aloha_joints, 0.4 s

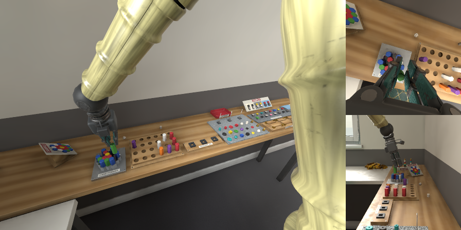R joints 156 -3 46 114 -41 -39 65, 589 157 136, 29 4 -96, 14 -99 0, 17. Torso joints 461. Camera 138 -17 512, 83 -16 -53, -19 -98 0
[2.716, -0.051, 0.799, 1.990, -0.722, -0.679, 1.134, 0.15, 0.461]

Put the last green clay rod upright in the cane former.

[2.716, -0.058, 0.807, 1.986, -0.717, -0.679, 1.139, 0.12, 0.461]
